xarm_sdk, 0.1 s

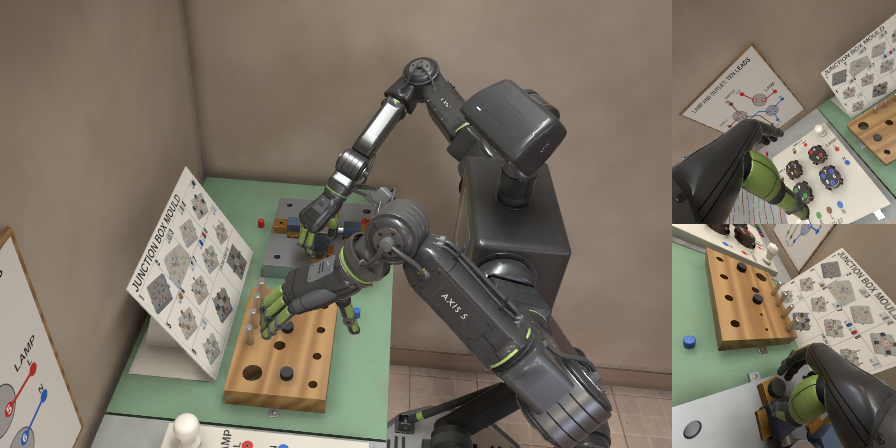R 406 -199 94, 1 0 -100, 72 70 0, 35, tips 15 22 124, 24 72 125, 7 71 125, -10 40 66, -21 39 60. L 352 390 471, 0 0 -100, -100 0 0, 96, tips 15 12 123, 21 -106 124, 4 -106 125, -13 -107 122, -28 -104 102. Base. Camera 278 1019 1173, 6 -77 -63, -99 -10 3
right.set_servo_cartesian([405.6, -199.4, 94.2, 179.9, 0.5, 134.0])
right.set_gripper_position(306)
right.move_thumb(14.8, 22.1, 123.9)
right.move_index(23.6, 71.9, 124.9)
right.move_middle(6.6, 71.5, 124.9)
right.move_ring(-9.6, 39.8, 66.5)
right.move_little(-21.3, 39.0, 59.7)
left.set_servo_cartesian([351.9, 389.6, 471.0, 179.9, -0.1, -90.0])
left.set_gripper_position(850)
left.move_thumb(15.0, 12.0, 123.1)
left.move_index(21.1, -105.6, 124.2)
left.move_middle(4.0, -106.2, 125.3)
left.move_ring(-12.6, -106.9, 121.5)
left.move_little(-28.2, -104.4, 102.2)
base.move(0.0, 0.0, 0.0)

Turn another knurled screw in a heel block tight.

right.set_servo_cartesian([406.3, -198.9, 93.4, 180.0, 0.4, 133.3])
right.set_gripper_position(184)
right.move_thumb(14.9, 28.8, 123.9)
right.move_index(23.6, 64.7, 125.0)
right.move_middle(6.6, 67.6, 124.9)
right.move_ring(-9.6, 39.7, 66.4)
right.move_little(-21.1, 39.0, 59.8)
left.set_servo_cartesian([352.1, 389.6, 470.9, 179.9, -0.1, -90.0])
base.move(0.0, 0.1, 0.0)
